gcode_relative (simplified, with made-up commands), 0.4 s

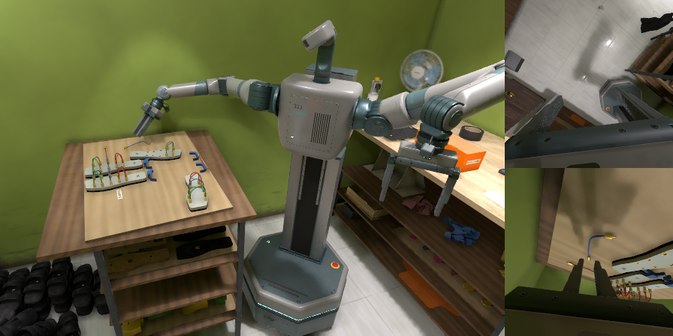R 114 -919 85, 62 -29 -73, 35 94 -7, 26. L 472 380 319, 0 0 -100, 0 -100 0, 128. Base. Camera 1315 276 833, -79 -34 -51, -42 91 4

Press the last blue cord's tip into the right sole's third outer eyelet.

T1 G91 G1 X2.3 Y-3.9 Z-1.8 A2.1 B-2.1 C-2.0 S26.0
